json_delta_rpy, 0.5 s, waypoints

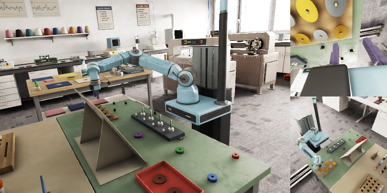R 596 -320 98, -1 0 -100, 0 -100 0, 55. Base. Camera 1000 1001 481, -49 -82 -29, -84 53 -8

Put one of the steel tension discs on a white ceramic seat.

{"arm": {"position": {"x": 69.6, "y": 13.5, "z": -40.1}, "rotation": {"roll": -0.2, "pitch": -0.2, "yaw": 0.0}}, "base": {"forward": 0.0, "left": 0.2, "turn_left": 0.0}}
